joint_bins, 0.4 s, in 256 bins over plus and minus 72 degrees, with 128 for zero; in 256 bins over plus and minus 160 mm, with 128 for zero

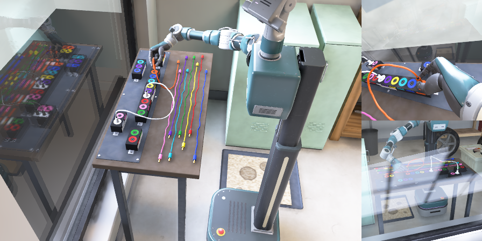R joints 41 57 -34 44 126 -67 -23, 585 -431 86, -1 78 -63, 100 0 -1, 1, tips 14 35 124, 16 59 125, 7 45 62, -10 43 56, -22 42 51. Torso joints 739. Base. Camera 196 1061 1120, 12 -72 -69, -99 -16 0

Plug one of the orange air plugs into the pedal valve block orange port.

129 126 128 125 128 127 127 0 128 128 128 128 128 128 128 128 128 128 128 128 128 128 128 128 128 128 128
